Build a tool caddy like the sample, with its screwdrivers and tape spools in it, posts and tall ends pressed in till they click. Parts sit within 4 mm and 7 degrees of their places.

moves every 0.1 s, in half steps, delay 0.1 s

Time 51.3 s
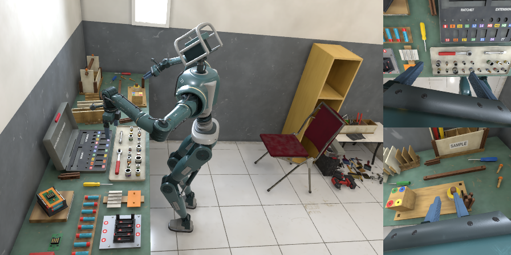C533 R423740791424563484478497597031e532678783 L414710556500600501512499599110e477677522

R483502391507492481500
R483504391505492483500
R481502394505494483500
R481504392505496483500
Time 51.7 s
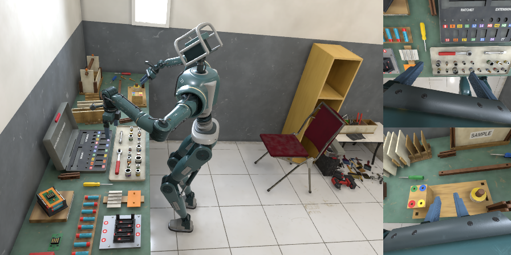C533 R420741768433573483472496596031e528682783 L414710557500600501512499599110e477677522

R479504392505496485500
R481508394505494485500
R481508394506494487500
R481510392504494487500
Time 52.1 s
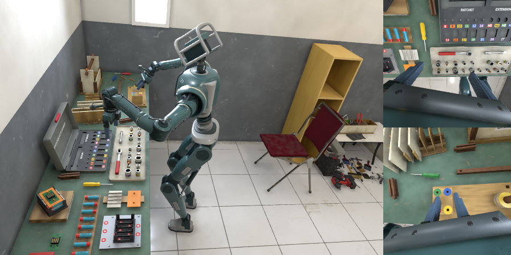C533 R415742745442580484468496594031e517691781 L414710557500600501512499599110e477677522

R481510392503494485500
R481512392505494485500
R479514392505494485500
R481516392505494485500
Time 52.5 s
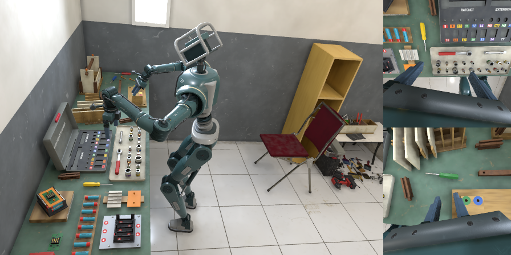C533 R411745723452586484463496593031e499702774 L414710557499600501512499599110e477677522

R481518394505494485500
R481522394505494483500
R481524396505494483500
R482530398507492482500
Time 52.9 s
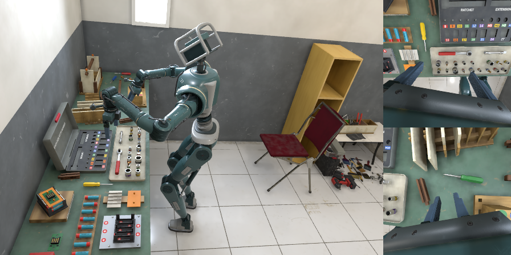C533 R407749701464592486459498591031e480709760 L414710557500600501512499599110e477677522

R482536400507492481500
R483548406506492479500
R485554417507492481500
R492554445506494487500
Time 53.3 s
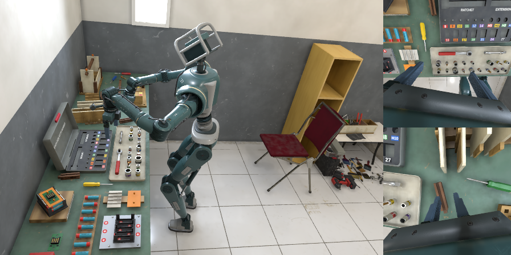C533 R404759681479597489453500588031e466712742 L414710557500600501512499599110e477677522

R495542472503496493500
R499524492
hold
hold
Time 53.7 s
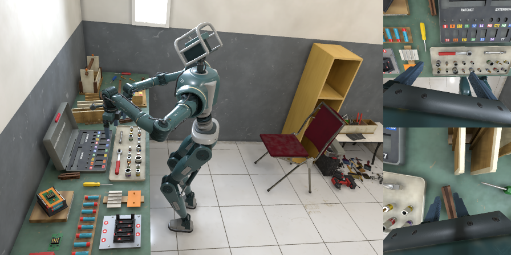C533 R403765677482598490452500588031e464714737 L414710557500600501512499599110e477677522

hold
hold
hold
R500502502
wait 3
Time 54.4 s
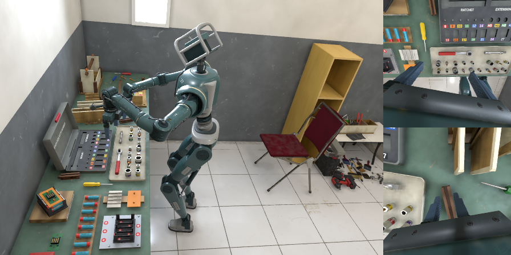C533 R403765678482598490452500588031e465714737 L414710557500600501512499599110e477677522

R500510500
R500520502
R500530500
R496534499
R498532498
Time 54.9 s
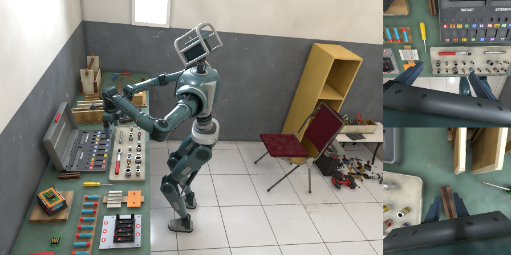C533 R403769678482598490452500588031e465716736 L414710557500600501512499599110e478677522

R498526498
R498514500
hold
R500500500
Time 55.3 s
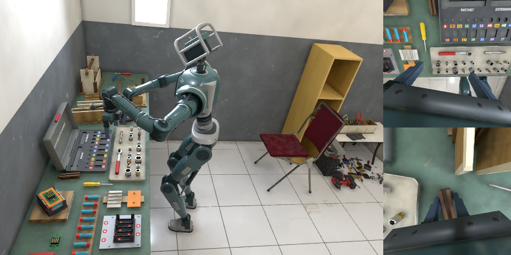C533 R402774678482598490452500588031e466717735 L414710557500600501512499599110e477677522

R500500500500500500469
hold
hold
hold
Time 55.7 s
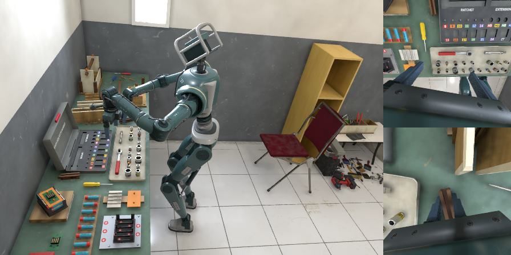C533 R402774678482598490452500588023e466717735 L414710557500600501512499599110e477677522

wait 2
R500484500
R500464502498502502500
R501444508497502509500
R505436515495502515500
